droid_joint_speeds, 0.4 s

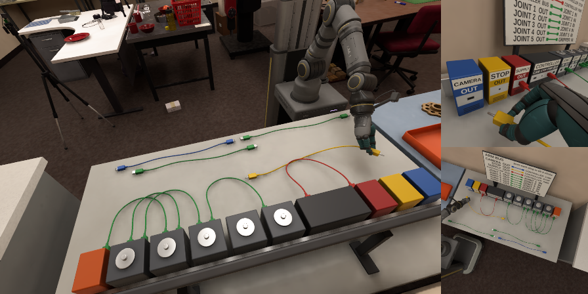R joints -8 11 -17 110 -20 11 77, 581 -64 85, 47 34 -81, 58 -82 -1, 5, tips 13 25 104, 13 50 106, 6 36 54. Torso joints 389. Base. Camera 932 -579 611, -69 7 -72, 19 98 -9

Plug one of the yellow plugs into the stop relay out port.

[-0.44, 0.84, -0.51, -0.75, -0.08, 0.68, 1.21, 1.00, 0.000, 0.000, 0.000, 0.000, 0.000, 0.000, 0.000, 0.003, -0.003, 0.000, 0.000, 0.000, 0.000]
